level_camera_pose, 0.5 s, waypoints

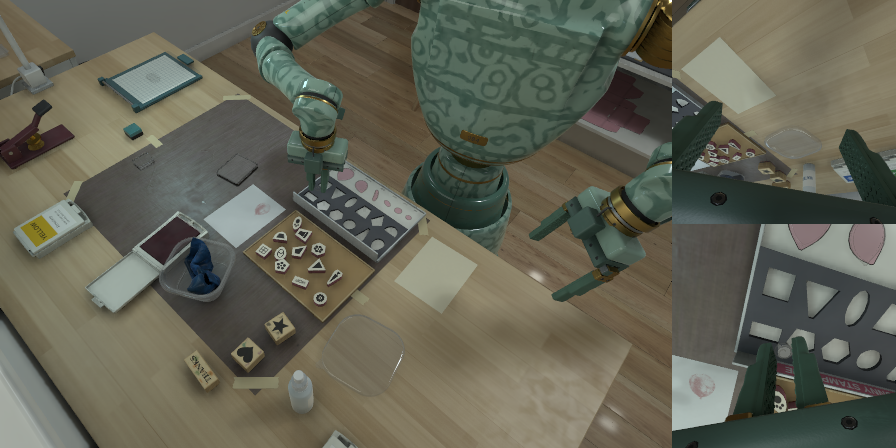R -24 698 633, -1 100 -1, 98 1 -22, 15. L 344 577 366, -41 91 -2, 5 0 -100, 100. Base. Camera 753, 2 80 60, 100 -2 0
R494675408499600499598501478015 L586644342459591498505500400100 B500500500

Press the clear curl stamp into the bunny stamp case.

R529675403500600499598500478011
